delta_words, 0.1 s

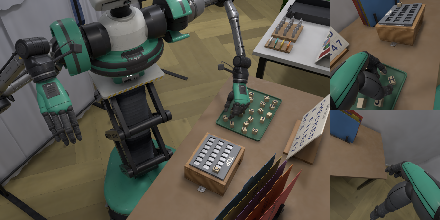R -291 589 561, 0 100 0, 48 0 -88, 96, tips 15 -12 123, 21 106 124, 4 106 125, -13 107 122, -28 104 102. L 230 911 899, -36 93 -10, -24 1 97, 17, tips 15 -24 124, 15 -70 126, 6 -43 74, -10 -41 66, -22 -39 59. Base. Camera 954, -3 70 72, 100 5 0

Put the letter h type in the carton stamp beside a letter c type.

R right 0t500500500i500500500m500500500r500500500 L left 4 down 8 near 1t500500500i500500500m500500499r500500500l500500500
